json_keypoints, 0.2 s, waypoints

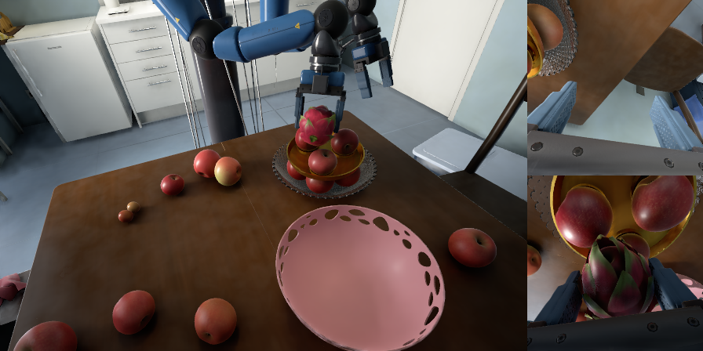R 489 151 188, 27 -20 -94, 58 82 -1, 82. L 382 387 195, 39 17 -90, -39 92 0, 94. Base. Camera 1023 -126 544, -74 18 -65, 29 95 -6
{"right": {"points": [456.4, 174.7, 300.8, 459.7, 109.1, 188.2, 518.4, 192.3, 187.5]}, "left": {"points": [335.2, 367.6, 303.4, 360.2, 439.9, 194.9, 404.4, 335.0, 194.9]}, "base": [0.0, 0.0, 0.000]}

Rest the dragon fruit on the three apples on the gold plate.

{"right": {"points": [450.7, 193.3, 299.9, 455.1, 128.7, 187.3, 512.8, 209.4, 187.0]}, "left": {"points": [334.7, 368.1, 303.4, 359.8, 440.3, 194.7, 403.9, 335.4, 194.9]}, "base": [-0.1, 0.0, 0.000]}
